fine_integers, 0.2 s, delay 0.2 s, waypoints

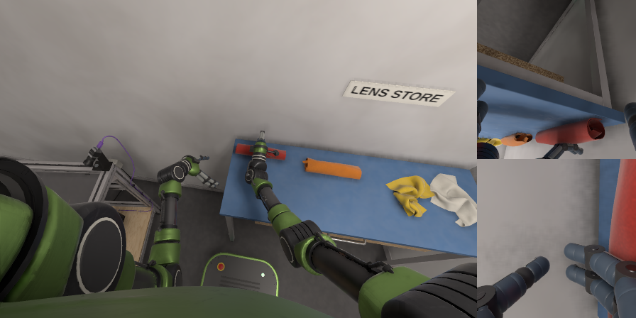R 708 2 915, 90 1 -43, -43 0 -90, 14, tips 0 -15 145, 12 16 147, -12 16 147. L 507 214 878, 30 -57 -77, 88 47 0, 126, tips 0 75 145, 12 -74 147, -12 -74 147. Base. Camera 100 13 1710, 51 9 -86, 17 -99 0
70775,150,91539,-15277,15203,-9633,1395,0,-1528,14506,1152,1581,14693,-1152,1573,14677,50747,21379,87781,12929,21480,-4714,12610,0,7490,14525,1151,-7393,14656,-1151,-7374,14686,0,0,0

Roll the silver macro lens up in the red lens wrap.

69790,-18,93539,-15256,15195,-9641,1753,0,-1728,14506,1152,1689,14698,-1152,1840,14804,50255,21295,89281,12930,21481,-4713,11919,0,6817,14683,1151,-6816,14762,-1151,-6846,14791,2,66,-1
